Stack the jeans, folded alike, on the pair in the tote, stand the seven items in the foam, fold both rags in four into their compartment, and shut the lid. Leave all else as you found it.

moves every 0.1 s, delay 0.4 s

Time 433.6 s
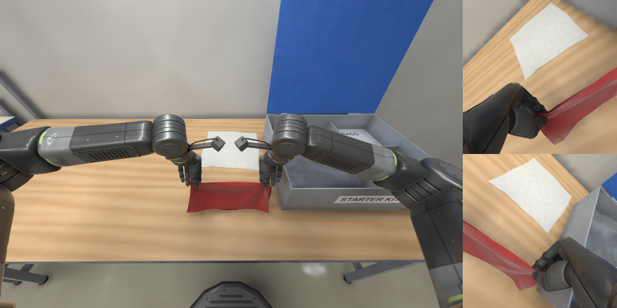C545 R529604324500594466500534594000t515539624i522550626m504549625r487547621l472549610e603566294 L473604324501594467500467406000t517459623i522448626m504454625r487453622l472451609e397547293 E500538

R500508514495500500500 L500508514495500500500
R500509513496500500500 L500508513496500500500
R500509513497500500500 L500508513497500500500
R500509512497500500500 L500509512498500500500
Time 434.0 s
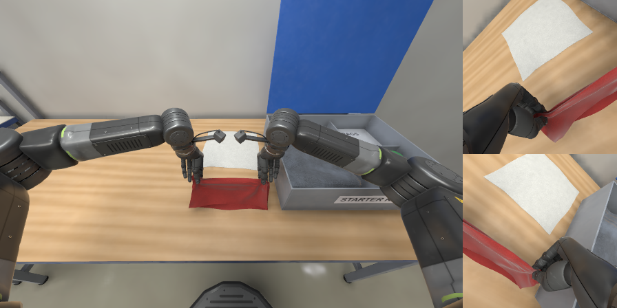C545 R529608331500590456500544590000t515539624i522551626m504549625r487547621l472549610e600567296 L473608331500590456500456410000t517459623i522448626m504454625r487453622l472451609e401549295 E500538

R501509512497500500500 L500510512498500500500
R500509512497500500500e492499505 L500509512497500500500
R500509512498500500500 L500509512497500500500e512503507
R500508513498500500500 L500509512497500500500
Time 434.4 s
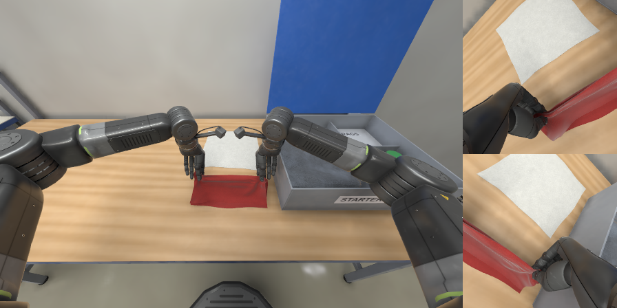C545 R529611337500587450500550587000t515539624i522551626m504549625r487547622l472549610e596568297 L473611337500587450500450413000t517459623i522448626m504454625r487453622l472451609e405552298 E500538

R501508512497500500500 L500508513497500500500
R501509512497500500500 L500509512497500500500
R500509512497500500500 L500509512498500500500
R500509513498500500500 L500508513498500500500
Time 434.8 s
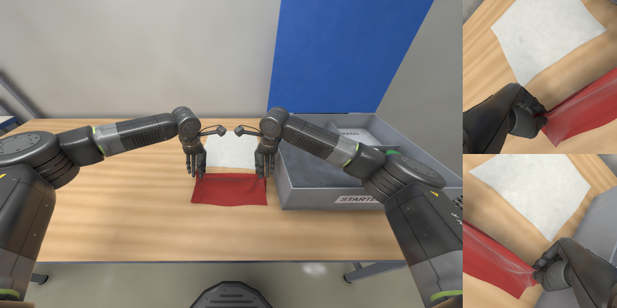C545 R529615342500584446500554584000t515539624i522551626m504549625r487547622l472549610e593568299 L473615342500584446500446416000t517459623i522448626m504454625r487453622l472451609e409553300 E500538

R500508513498500500500 L500508513498500500500
R500508512498500500500 L500508512497500500500
R500507511498500500500 L500507511
R500506509498500500500 L500506509498500501500
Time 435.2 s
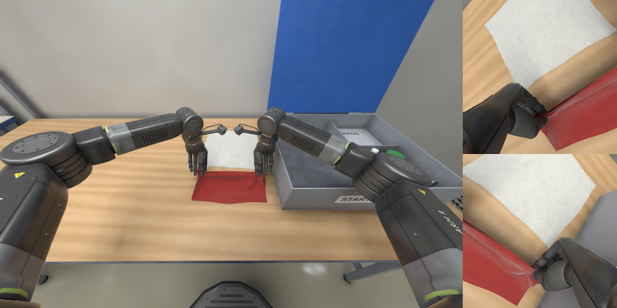C545 R529618346500582443500557582000t515539624i522551626m504549625r487547622l472549610e588569301 L473619346500582443500443418000t517459623i522448626m504454625r487453622l472451609e414556302 E500538

R500503506 L500504506
R500502504 L500502504
Rt508547469i495470483m502484492
hold
